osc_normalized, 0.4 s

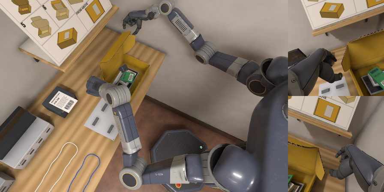R 752 -154 209, 13 36 -92, 97 14 19, 29, tips 15 16 124, 15 77 125, 6 44 74, -10 40 66, -21 39 60. L 630 188 193, 22 -32 -92, -95 -31 -12, 29, tips 15 -17 124, 15 -78 126, 6 -43 74, -10 -40 65, -21 -39 60. Base. Camera 295 409 889, 19 -40 -90, -78 -62 11

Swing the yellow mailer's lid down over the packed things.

[0.070, 0.021, 0.048, 0.004, -0.073, 0.024, 0.39, 0.000, 0.000, 0.000, 0.000, 0.000, 0.000, 0.000, 0.000, 0.000, 0.000, 0.000, 0.000, 0.000, 0.000, 0.000, 0.311, 0.045, 0.128, 0.098, -0.162, -0.057, 0.38, 0.000, 0.000, 0.000, 0.000, 0.000, 0.000, 0.000, 0.000, 0.000, -0.005, 0.003, 0.007, 0.000, 0.000, 0.000, 0.000, 0.000, 0.000]
